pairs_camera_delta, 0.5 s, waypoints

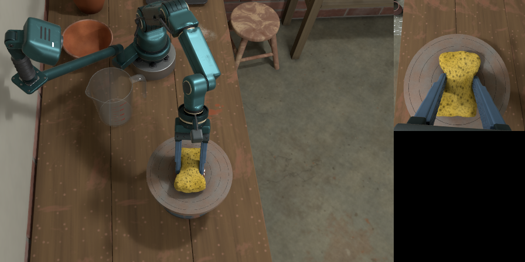R -18 94 1088, -6 84 55, -100 -4 -4, 46. Camera 1141, 6 -49 -87

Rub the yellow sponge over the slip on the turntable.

position x=+1 y=+4 z=+7 rotation rx=+0.0 ry=+0.3 rz=+0.1 grip=-2
